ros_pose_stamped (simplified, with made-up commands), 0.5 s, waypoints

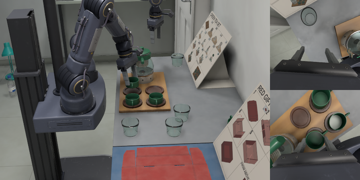R 309 -19 79, 17 -11 -98, -57 -82 0, 63. L 462 318 153, 0 0 -100, -50 -86 0, 74. Base. Camera 265 -1587 871, 3 88 -48, 100 -6 -3
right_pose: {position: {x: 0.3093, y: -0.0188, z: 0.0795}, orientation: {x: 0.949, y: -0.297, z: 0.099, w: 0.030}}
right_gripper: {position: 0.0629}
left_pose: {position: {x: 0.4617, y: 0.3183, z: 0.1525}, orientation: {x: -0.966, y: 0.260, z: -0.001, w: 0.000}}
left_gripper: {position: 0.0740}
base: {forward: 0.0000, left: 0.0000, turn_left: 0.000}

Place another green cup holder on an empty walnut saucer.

right_pose: {position: {x: 0.3087, y: -0.0176, z: 0.0563}, orientation: {x: 0.951, y: -0.292, z: 0.101, w: 0.033}}
right_gripper: {position: 0.0550}
left_pose: {position: {x: 0.4616, y: 0.3179, z: 0.1525}, orientation: {x: -0.966, y: 0.260, z: -0.001, w: 0.001}}
base: {forward: 0.0000, left: -0.0001, turn_left: 0.000}
